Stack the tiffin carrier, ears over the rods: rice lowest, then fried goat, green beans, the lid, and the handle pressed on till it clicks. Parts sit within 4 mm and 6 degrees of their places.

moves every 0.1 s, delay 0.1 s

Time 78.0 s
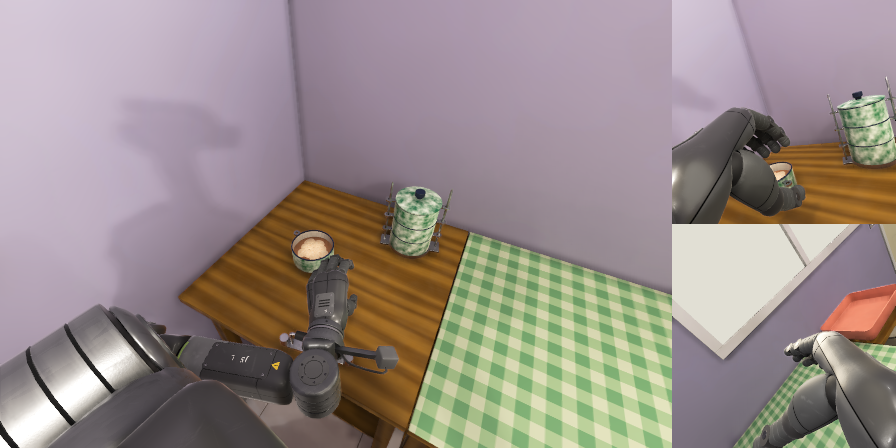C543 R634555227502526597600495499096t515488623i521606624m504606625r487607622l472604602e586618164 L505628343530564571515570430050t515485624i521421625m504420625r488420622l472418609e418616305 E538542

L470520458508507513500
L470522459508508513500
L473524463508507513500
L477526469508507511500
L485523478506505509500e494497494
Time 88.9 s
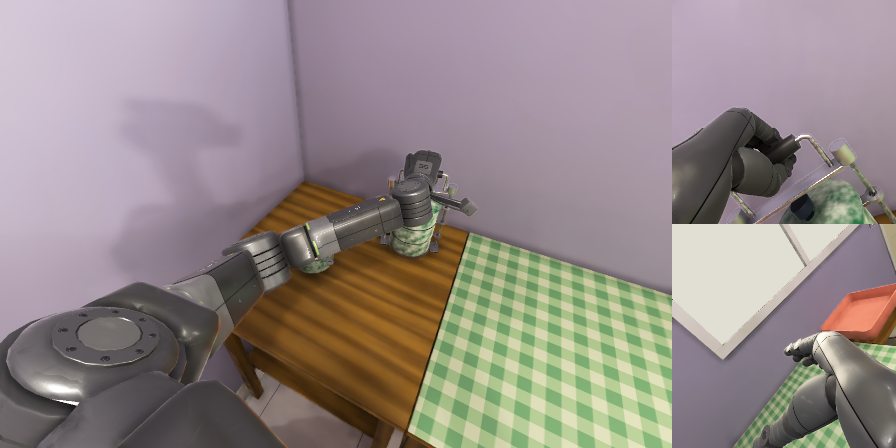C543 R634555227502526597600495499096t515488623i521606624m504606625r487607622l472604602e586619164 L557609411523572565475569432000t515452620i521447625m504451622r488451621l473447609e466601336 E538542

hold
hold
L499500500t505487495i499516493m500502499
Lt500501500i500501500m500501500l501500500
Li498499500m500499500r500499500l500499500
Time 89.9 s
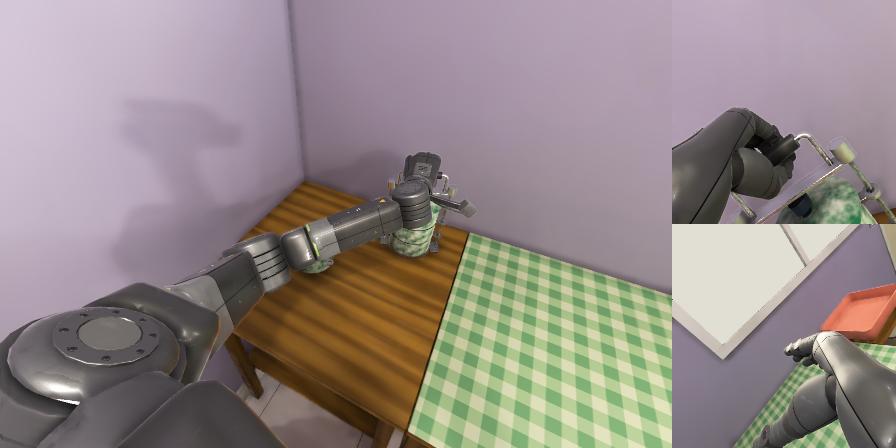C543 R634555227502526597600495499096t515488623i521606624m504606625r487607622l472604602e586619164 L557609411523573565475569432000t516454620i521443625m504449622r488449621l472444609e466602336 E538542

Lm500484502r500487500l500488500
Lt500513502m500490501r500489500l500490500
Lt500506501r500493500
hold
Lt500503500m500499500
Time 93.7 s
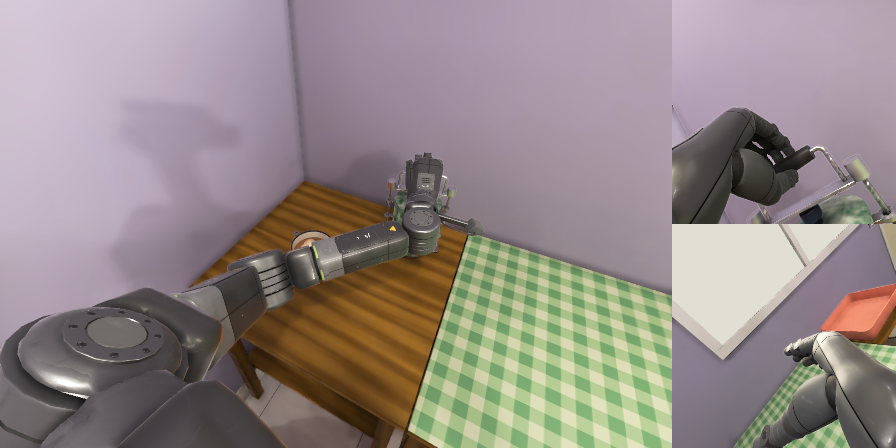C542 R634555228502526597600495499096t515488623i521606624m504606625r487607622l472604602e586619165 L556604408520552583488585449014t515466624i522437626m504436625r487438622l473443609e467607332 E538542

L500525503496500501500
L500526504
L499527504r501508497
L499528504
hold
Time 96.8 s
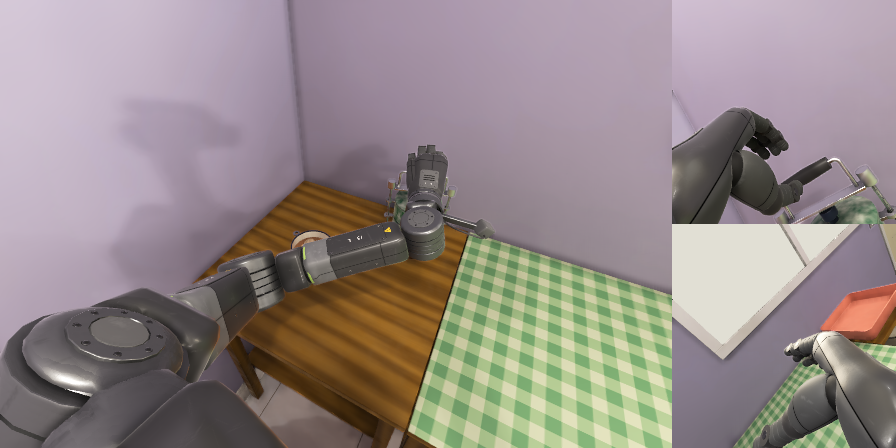C543 R634555227502526597600495499096t515488623i521606624m504606625r487607622l472604602e586618164 L552595394519555581487583446045t515482624i517422625m504422625r488421621l472424610e463608331 E538542

L491481464i503499500m500499500e497504497
L493486472i502500500e500503498
L495490481
L497495491
L498497497
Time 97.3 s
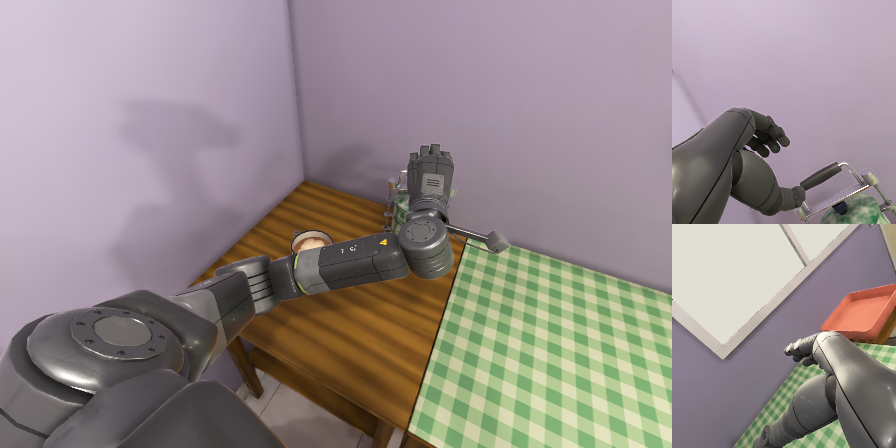C543 R634555227502526597600495499096t515488623i521606624m504606625r487607622l472604602e586618164 L549587379519555581487583446051t515486625i521421625m504420625r488419621l472418609e462609330 E538542

hold
hold
hold
hold
hold
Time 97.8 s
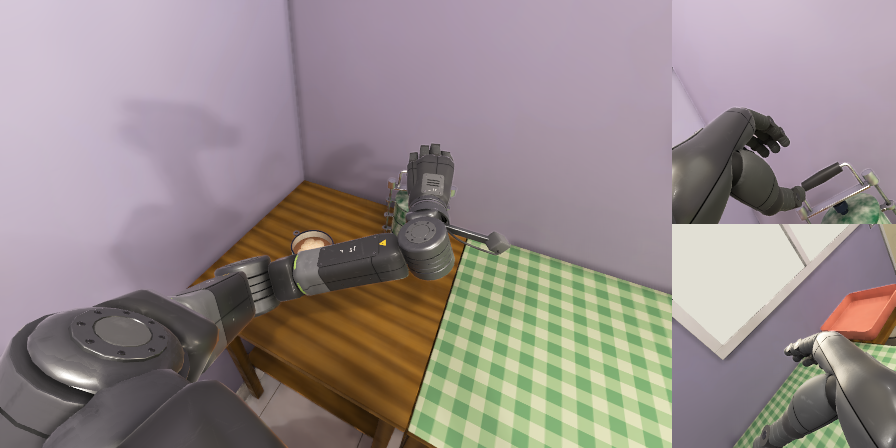C543 R634555227502526597600495499096t515488623i521606624m504606625r487607622l472604602e586618164 L548587379519555581487583446051t515486625i521421625m504420625r488419621l472418609e461609330 E538542

hold
hold
hold
hold
hold
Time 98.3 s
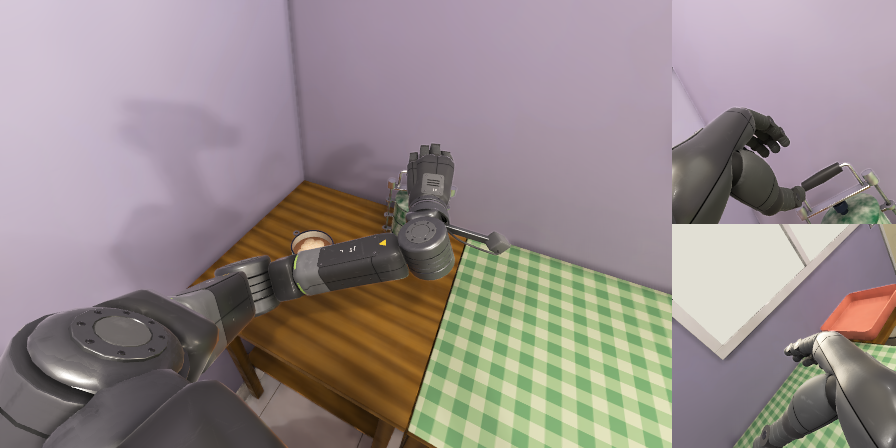C543 R634555227502526597600495499096t515488623i521606624m504606625r487607622l472604602e586618164 L549587379519555581487583446051t515486625i521421625m504420625r488419621l472418609e462609330 E538542

done
